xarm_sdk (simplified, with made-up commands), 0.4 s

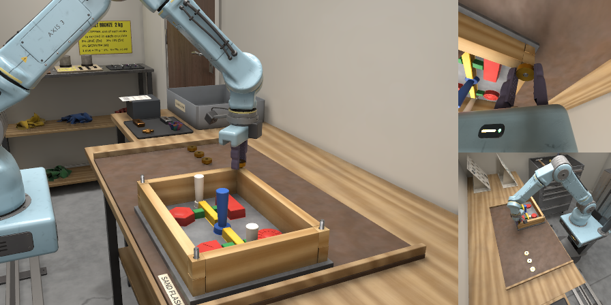R 595 -97 98, 0 1 -100, 77 64 0, 27. Base. Camera 160 -979 445, 39 86 -32, 91 -41 1
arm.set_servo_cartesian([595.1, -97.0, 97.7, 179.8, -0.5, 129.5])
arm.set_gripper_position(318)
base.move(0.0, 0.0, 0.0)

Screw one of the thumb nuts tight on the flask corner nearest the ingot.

arm.set_servo_cartesian([598.5, -108.8, 97.6, 180.5, -0.2, 79.4])
arm.set_gripper_position(0)
base.move(0.0, -0.3, 0.0)
